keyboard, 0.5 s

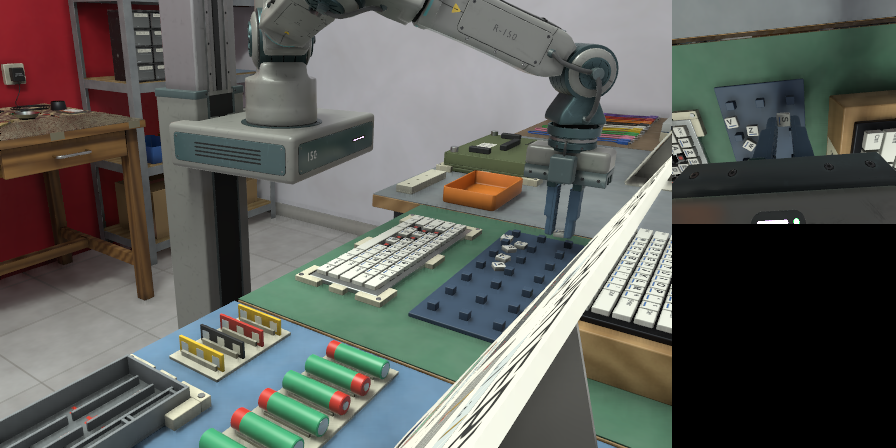R 333 281 787, 1 100 0, 81 -1 -58, 16. Base. Camera 324, 0 33 94, 100 -1 0

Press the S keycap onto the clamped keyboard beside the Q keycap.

> a120 r4 w35 x2
